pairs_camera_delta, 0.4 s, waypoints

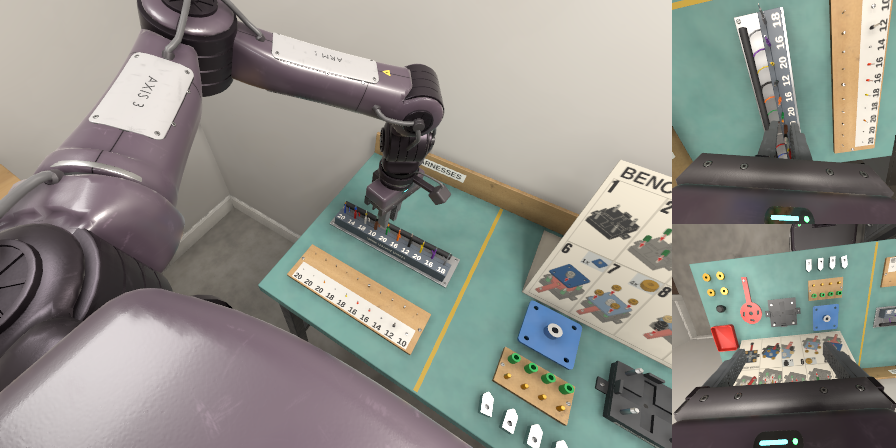R 533 123 301, 0 58 81, -82 -47 33, 110. L 110 -13 678, 0 58 82, -76 54 -38, 17. Base. Head 35 54. Camera 641, 0 -58 -81

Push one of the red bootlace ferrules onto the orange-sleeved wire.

R: position x=+0 y=+0 z=+0 rotation rx=+0.0 ry=+0.1 rz=+0.0 | L: position x=-54 y=+92 z=-76 | base forward=+0 left=+0 turn_left=+0.0 | head pan=-0.1 tilt=+0.0
